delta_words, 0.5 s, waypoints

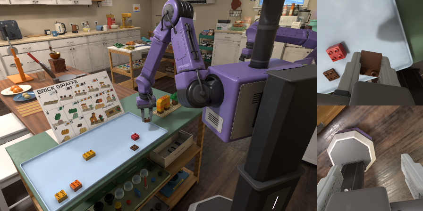R 501 327 1048, 0 100 0, 94 0 33, 94. L -71 522 856, -1 100 0, 97 1 24, 31. Base. Camera 618, -1 46 89, 100 2 0

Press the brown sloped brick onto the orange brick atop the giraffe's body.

R right 0 L right 34 up 20 away 60 ccw 36 close 9 B500500500
